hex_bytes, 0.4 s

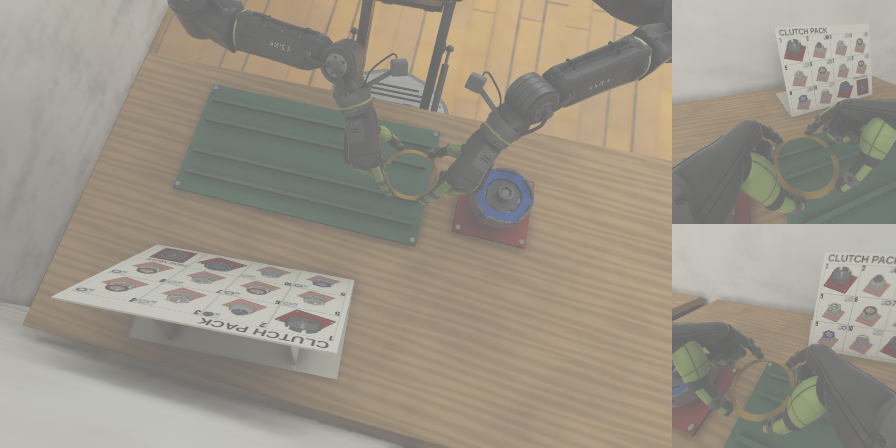R 85 780 358, 55 82 -15, -24 -1 -97, 57, tips 15 -2 125, 14 96 126, 6 44 68, -10 42 61, -21 40 55. L 149 780 340, -56 82 14, 26 1 97, 57, tips 14 3 124, 14 -95 126, 6 -43 68, -10 -41 61, -21 -40 55. Base. Camera 881, -3 95 30, 100 3 0

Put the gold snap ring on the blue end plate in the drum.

AB37BB9D68008008009017E27FA80180080080080080080080080080080080080055F8536298008008008F6800800800800800800800800800800800800800800800800800800
